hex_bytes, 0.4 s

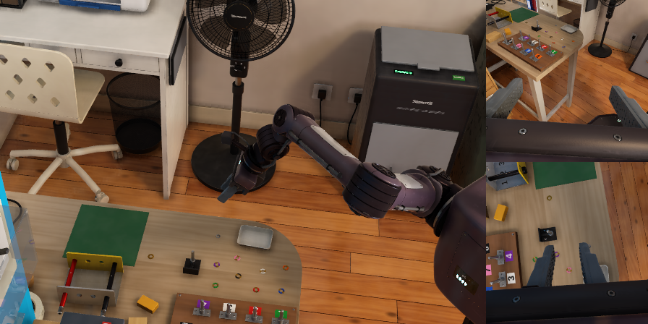R 25 1353 1288, -49 87 5, 18 5 98, 30. L 427 1326 755, -45 40 80, 88 4 48, 110. Camera 1577, 4 70 72, 100 -5 0

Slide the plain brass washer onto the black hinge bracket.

93D64ABF7797619837B97803800805800800800000
